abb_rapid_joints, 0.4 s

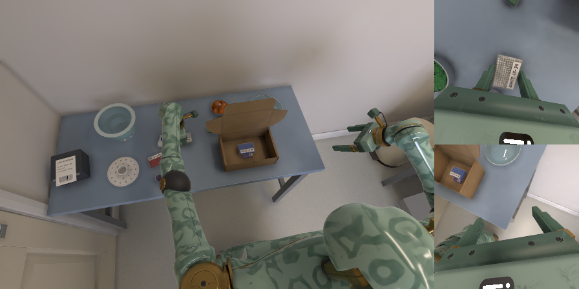R joints 18 62 8 124 110 -101 25, 465 -344 184, 45 35 -82, 60 -80 -1, 104. L joints 75 13 -33 32 76 -109 -45, 664 264 25, 0 -11 -99, -100 -8 1, 49. Torso joints 266. Base. Camera 148 210 945, 44 -9 -89, -18 -98 1
T_ROB_R: MoveAbsJ [18.0,62.2,8.4,124.0,109.7,-100.6,25.3], vmax, fine, tool0;
T_ROB_R: g_MoveTo 103.8;
T_ROB_L: MoveAbsJ [75.0,12.9,-32.6,31.5,76.2,-109.1,-45.4], vmax, fine, tool0;
T_ROB_L: g_MoveTo 49.4;
Set_torso [265.7];
Set_base [0.0,0.0,0.0];

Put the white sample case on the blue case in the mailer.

T_ROB_R: MoveAbsJ [41.0,54.3,-10.6,111.4,115.8,-106.2,13.9], vmax, fine, tool0;
T_ROB_R: g_MoveTo 91.8;
T_ROB_L: MoveAbsJ [65.0,19.8,-28.9,67.8,95.7,-138.0,-5.3], vmax, fine, tool0;
T_ROB_L: g_MoveTo 43.5;
Set_torso [264.9];
Set_base [0.0,0.1,0.0];
